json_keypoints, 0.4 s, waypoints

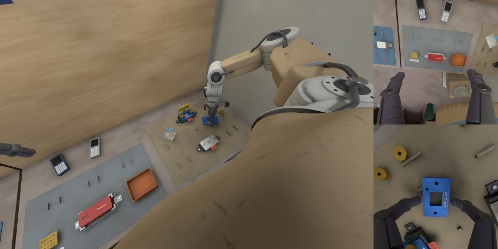R 315 -458 18, -1 -10 -100, -75 66 -5, 57, tips 0 -37 136, 0 37 137. L 358 198 373, 0 0 -100, 0 -100 0, 126, tips 0 75 146, 0 -74 147. Base. Head -42 54. Camera 72 -50 606, 43 -39 -82, -67 -75 0
{"right": {"points": [317.0, -445.9, 137.1, 344.2, -482.9, 19.7, 286.2, -432.1, 15.6], "thumb": [0.0, -36.9, 136.2], "index": [0.0, 36.9, 137.1]}, "left": {"points": [358.4, 197.7, 492.7, 358.2, 124.7, 372.7, 358.2, 270.8, 372.7], "thumb": [0.0, 74.6, 146.0], "index": [0.0, -74.0, 146.6]}, "base": [0.0, 0.0, 0.000], "head": [-0.730, 0.951]}

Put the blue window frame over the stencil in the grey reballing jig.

{"right": {"points": [316.7, -445.9, 129.8, 340.2, -479.7, 12.2, 289.8, -435.6, 8.6], "thumb": [0.0, -31.9, 130.2], "index": [0.0, 31.9, 130.1]}, "left": {"points": [358.4, 197.5, 492.7, 358.2, 124.5, 372.6, 358.1, 270.6, 372.8]}, "base": [0.1, 0.1, 0.000], "head": [-0.728, 0.950]}
